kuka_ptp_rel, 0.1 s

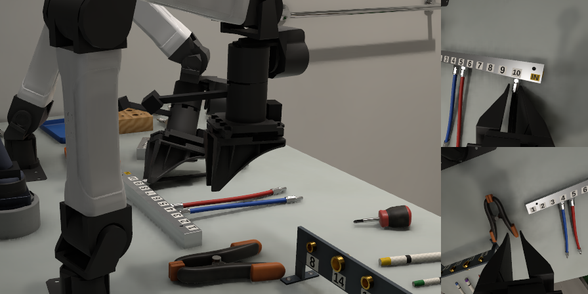R joints 19 -1 106 76 90 23, 266 -210 919, -2 0 -100, 8 100 0, 21. L joints 25 22 111 55 59 24, 261 94 822, -33 -41 -85, -10 91 -40, 19. Camera -97 -1124 1278, 36 88 -30, 93 -37 2

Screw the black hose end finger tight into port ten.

R: GRIP(21.0)
L: PTP_REL {A1 3.58, A2 3.96, A3 -6.70, A4 7.00, A5 7.53, A6 5.98}
